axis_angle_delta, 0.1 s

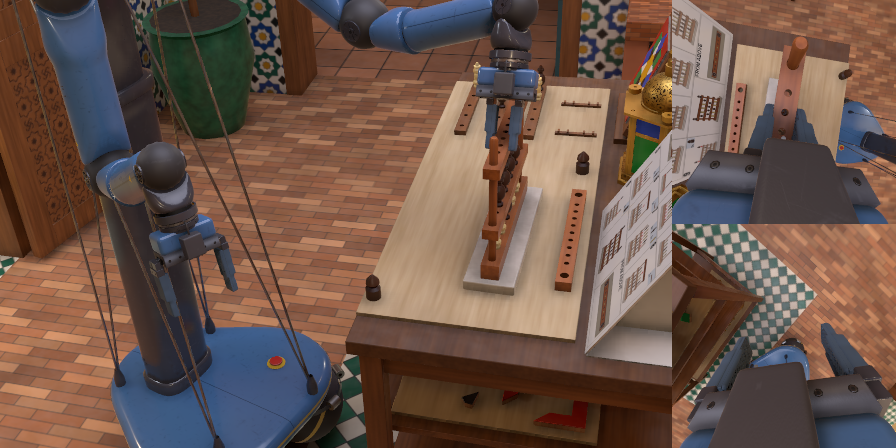R 417 -358 968, 27 -11 -96, -39 -92 0, 94. L 732 83 1101, 13 -48 -87, -97 -26 0, 28. Base. Camera 1334 -1190 1890, -50 66 -55, 83 56 -8

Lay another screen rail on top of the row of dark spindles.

right position: 0.0 0.0 0.0
left position: 0.0 0.1 -2.8; gripper: 1.8
base: 0.0 0.0 0.0
